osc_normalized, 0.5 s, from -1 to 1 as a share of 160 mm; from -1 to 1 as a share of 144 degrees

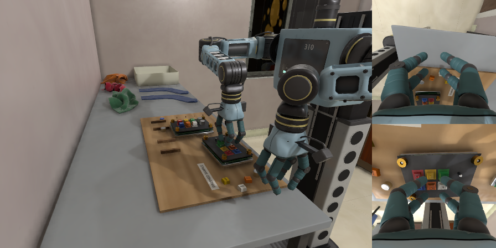R 378 41 71, -5 -2 -100, 6 -100 2, 24, tips 19 -20 131, 19 20 132, -19 19 131, -19 -19 131. L 386 302 92, 0 0 -100, 100 8 0, 23, tips 19 19 132, 19 -20 131, -19 -19 131, -19 20 131. Base. Camera 693 629 403, -25 -89 -39, -96 27 0

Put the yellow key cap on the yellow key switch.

[-0.133, -0.388, 0.079, 0.001, 0.001, -0.139, 0.59, 0.000, 0.000, 0.000, 0.000, -0.008, -0.015, 0.000, 0.000, 0.000, 0.000, 0.000, 0.000, 0.330, -0.675, -0.101, -0.018, -0.002, 0.007, 0.59, 0.000, 0.000, 0.000, 0.000, 0.000, 0.000, 0.000, 0.000, 0.000, 0.000, 0.000, 0.000, 0.000, 0.000, 0.000]
